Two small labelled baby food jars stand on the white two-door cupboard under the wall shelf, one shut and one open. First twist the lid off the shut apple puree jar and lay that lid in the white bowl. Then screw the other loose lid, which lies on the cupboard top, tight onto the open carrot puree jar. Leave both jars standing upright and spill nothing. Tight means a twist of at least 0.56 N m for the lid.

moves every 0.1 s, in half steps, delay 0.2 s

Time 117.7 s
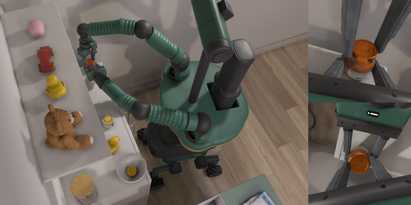C560 R430876533500600500433500426050e506789520 L429887535460550577589500546059e506827428

R502504498500612500500
R500504498500614500500
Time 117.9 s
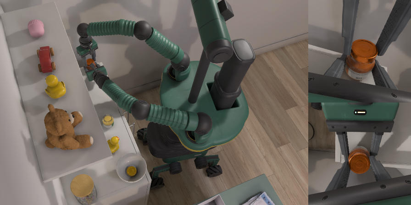C560 R430876533500600500414500449050e505789518 L429887535460550577589500546059e506827428

R500504498500614500500
R500504498500614500500
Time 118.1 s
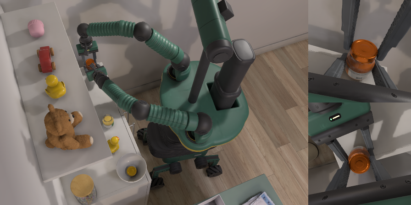C560 R430876533500600500401500487050e505790517 L429887535460550577589500546059e506827428

R500504498500614502500e491512475
R500504498500614502500
